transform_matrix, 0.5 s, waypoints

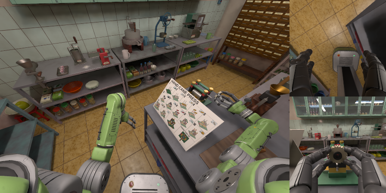R 585 -512 177, 88 47 1, 47 -88 1, 29, tips 19 -22 145, 18 23 146, -18 21 145, -18 -22 146. L 434 148 34, 0 0 -100, 0 -100 0, 126, tips 18 74 147, 18 -74 147, -18 -74 147, -18 74 147. Base. Camera 113 -1 656, 69 1 -72, 1 -100 0
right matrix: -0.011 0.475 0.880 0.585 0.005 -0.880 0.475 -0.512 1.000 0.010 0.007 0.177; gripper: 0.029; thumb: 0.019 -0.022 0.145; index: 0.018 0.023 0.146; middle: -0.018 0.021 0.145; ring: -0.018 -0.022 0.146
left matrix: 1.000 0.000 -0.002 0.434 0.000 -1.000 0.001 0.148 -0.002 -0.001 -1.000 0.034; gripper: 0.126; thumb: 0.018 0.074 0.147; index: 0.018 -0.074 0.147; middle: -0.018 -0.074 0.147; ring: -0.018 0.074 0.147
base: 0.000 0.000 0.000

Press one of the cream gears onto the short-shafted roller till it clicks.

right matrix: -0.012 0.475 0.880 0.586 0.005 -0.880 0.475 -0.510 1.000 0.010 0.008 0.150; gripper: 0.014; thumb: 0.017 -0.002 0.138; index: 0.021 -0.007 0.133; middle: -0.015 -0.006 0.133; ring: -0.015 0.005 0.134
left matrix: 1.000 0.000 -0.003 0.434 0.000 -1.000 -0.001 0.147 -0.003 0.001 -1.000 0.033
